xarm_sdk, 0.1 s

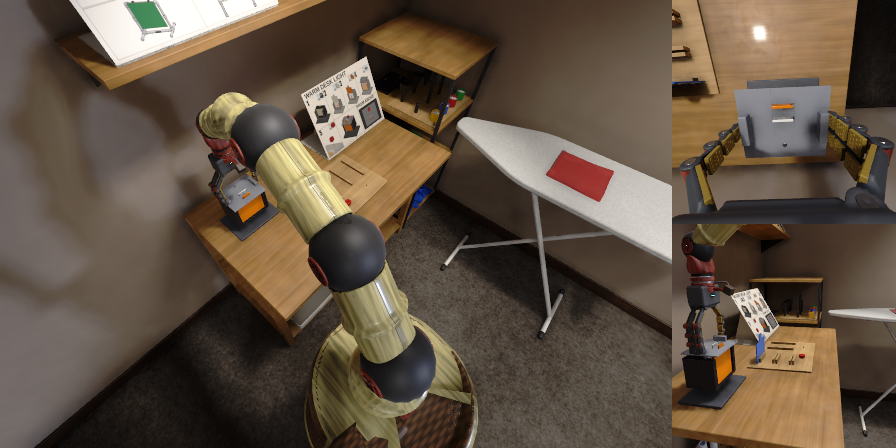R 771 -44 161, -1 0 -100, -12 99 0, 123. Camera 36 144 945, 43 -37 -82, -65 -76 0
arm.set_servo_cartesian([771.1, -44.4, 161.1, -179.9, -0.5, -172.8])
arm.set_gripper_position(792)

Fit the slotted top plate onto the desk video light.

arm.set_servo_cartesian([771.0, -44.0, 156.3, -179.8, -0.5, -172.8])
arm.set_gripper_position(721)
